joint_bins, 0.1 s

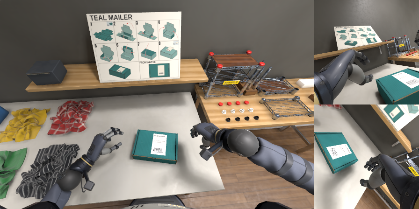R joints 10 59 -37 144 28 -72 41, 358 -181 205, 0 0 -100, 92 40 0, 40, tips 15 20 125, 21 74 126, 4 74 126, -13 75 122, -28 77 109. L joints -36 28 0 118 140 -23 -97, 376 175 185, 54 -63 -55, -66 8 -75, 40, tips 15 -20 124, 24 -75 125, 6 -75 125, -10 -40 66, -21 -39 59. Torso joints 830. Base. Head 0 50. Camera 127 0 736, 64 0 -77, 0 -100 0

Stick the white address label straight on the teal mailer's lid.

done
